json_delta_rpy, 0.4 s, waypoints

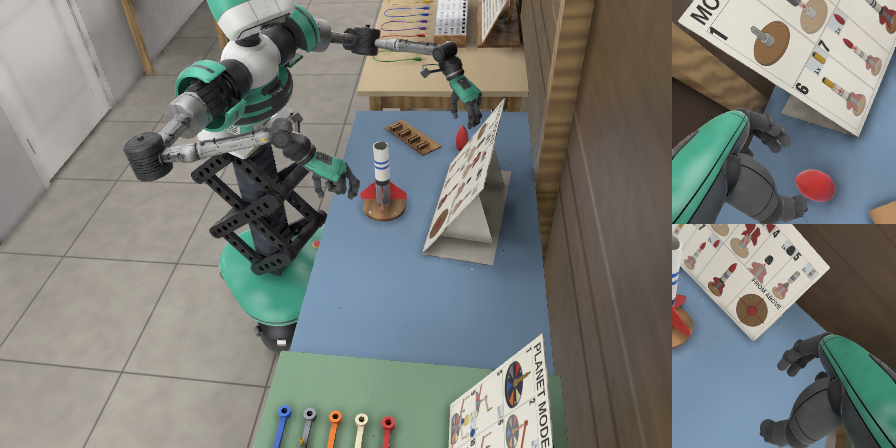R 495 -287 249, 0 0 -100, 91 42 0, 59, tips 15 10 125, 23 83 126, 7 84 126, -10 40 66, -21 39 60. L 599 331 119, 1 0 -100, -91 41 -1, 58, tips 14 -10 125, 24 -84 125, 6 -84 125, -10 -40 66, -22 -39 59. Base. Camera 1163 -1250 1193, -43 61 -67, 86 50 -10

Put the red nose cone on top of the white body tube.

{"right": {"position": {"x": 0.1, "y": 0.2, "z": -0.1}, "grip": 0.62, "thumb": {"thumb_x": 0.1, "thumb_y": -0.2, "thumb_z": 0.0}, "index": {"index_x": 0.0, "index_y": 0.2, "index_z": 0.0}, "middle": {"middle_x": 0.0, "middle_y": 0.2, "middle_z": 0.0}, "ring": {"ring_x": -0.1, "ring_y": -0.5, "ring_z": -0.3}, "little": {"little_x": 0.2, "little_y": 0.0, "little_z": 0.0}}, "left": {"position": {"x": -2.2, "y": 7.7, "z": -82.9}, "rotation": {"roll": 0.2, "pitch": 0.6, "yaw": 0.0}, "thumb": {"thumb_x": 0.1, "thumb_y": 0.3, "thumb_z": 0.0}, "index": {"index_x": 0.0, "index_y": -0.2, "index_z": 0.0}, "middle": {"middle_x": 0.0, "middle_y": -0.2, "middle_z": 0.0}, "ring": {"ring_x": -0.1, "ring_y": -0.1, "ring_z": -0.5}, "little": {"little_x": 0.2, "little_y": 0.1, "little_z": 0.0}}, "base": {"forward": 0.0, "left": -0.2, "turn_left": 0.0}}
